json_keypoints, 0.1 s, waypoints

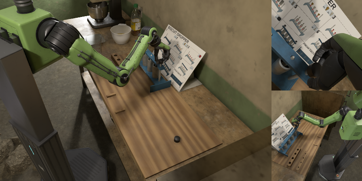R 602 -315 224, -11 -12 -99, 95 -32 -6, 38, tips 15 20 124, 24 74 125, 6 73 125, -10 40 65. Base. Camera -378 -855 969, 60 45 -66, 60 -80 0
{"arm": {"points": [614.7, -301.1, 342.1, 574.4, -306.2, 225.4, 629.5, -324.8, 221.8], "thumb": [14.9, 20.5, 124.2], "index": [23.7, 74.0, 125.4], "middle": [6.4, 73.5, 124.9], "ring": [-9.9, 39.8, 65.3]}, "base": [0.0, 0.0, 0.000]}

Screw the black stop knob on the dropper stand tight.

{"arm": {"points": [605.5, -268.3, 334.1, 573.2, -317.8, 225.9, 629.2, -313.2, 221.7], "thumb": [15.0, 22.8, 124.2], "index": [23.7, 71.5, 125.4], "middle": [6.4, 71.6, 124.9], "ring": [-9.9, 39.8, 65.4]}}
